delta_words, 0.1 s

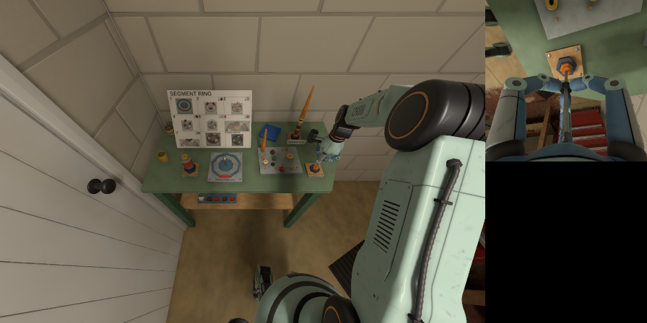R 369 617 446, -1 100 0, 68 0 73, 15, tips 0 -16 132, 13 7 132, -14 7 132. Base. Camera 713, 0 82 58, 100 0 0

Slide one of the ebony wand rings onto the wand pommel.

R right 0 close 2t500499500i499500500m501500500
